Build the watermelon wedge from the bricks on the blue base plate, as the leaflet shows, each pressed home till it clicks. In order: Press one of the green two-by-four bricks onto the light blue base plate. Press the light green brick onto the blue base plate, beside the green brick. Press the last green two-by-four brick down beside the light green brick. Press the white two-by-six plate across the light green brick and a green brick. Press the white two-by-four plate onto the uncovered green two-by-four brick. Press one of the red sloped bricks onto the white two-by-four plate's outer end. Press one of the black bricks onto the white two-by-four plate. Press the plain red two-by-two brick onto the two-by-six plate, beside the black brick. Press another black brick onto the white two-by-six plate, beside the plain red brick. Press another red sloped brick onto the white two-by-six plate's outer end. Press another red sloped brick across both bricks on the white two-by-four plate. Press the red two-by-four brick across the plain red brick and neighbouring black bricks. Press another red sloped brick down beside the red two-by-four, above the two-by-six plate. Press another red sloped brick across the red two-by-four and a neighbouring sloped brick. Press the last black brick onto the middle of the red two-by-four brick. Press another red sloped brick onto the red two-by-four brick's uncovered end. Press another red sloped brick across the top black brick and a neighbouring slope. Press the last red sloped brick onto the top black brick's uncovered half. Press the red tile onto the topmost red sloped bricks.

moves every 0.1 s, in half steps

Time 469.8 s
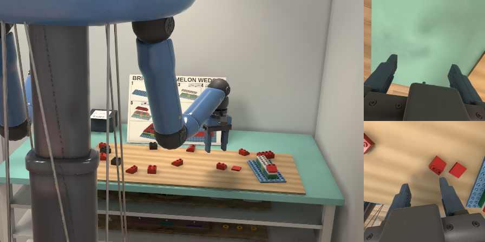C518 R535672684501600500593500537053e497633618 L376668698500600500600500504094e375632622

R383500539499484502500
R383502539500484500500
R385502537502484501500
R385500537500484503500
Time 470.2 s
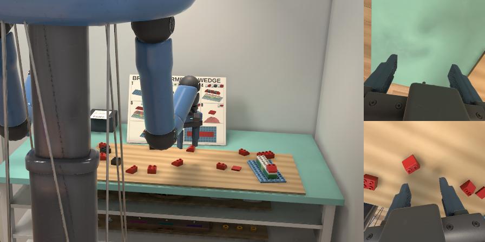C518 R509672692501600499588500548053e489634618 L376668698500600500600500504094e375632621

R383500539500484503500
R383500539502484501500
R382500540502484501500
R384498541500484503500
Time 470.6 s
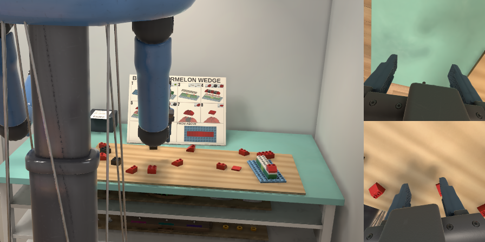C518 R483672700501600500581500559053e483633622 L376668698500600500600500504094e375632621

R385498540500484503500
R383500539500484500500
R382502540500484500500
R382508540502484501500
